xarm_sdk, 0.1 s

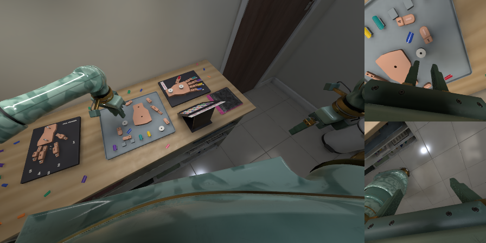R 236 -523 132, 0 0 -100, 0 -100 0, 110. L 500 212 67, 0 1 -100, 47 88 1, 28. Base. Camera 134 -14 547, 48 -10 -87, -21 -98 0
right.set_servo_cartesian([236.5, -522.7, 132.2, 180.0, 0.1, 0.0])
right.set_gripper_position(850)
left.set_servo_cartesian([500.4, 211.9, 66.7, 179.3, -0.4, 152.0])
left.set_gripper_position(219)
base.move(0.0, 0.0, 0.0)

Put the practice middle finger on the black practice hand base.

right.set_servo_cartesian([236.3, -522.7, 132.2, 180.1, 0.0, 0.0])
left.set_servo_cartesian([522.8, 151.9, 67.0, 179.8, 0.1, 179.5])
base.move(-0.1, 0.1, 0.0)
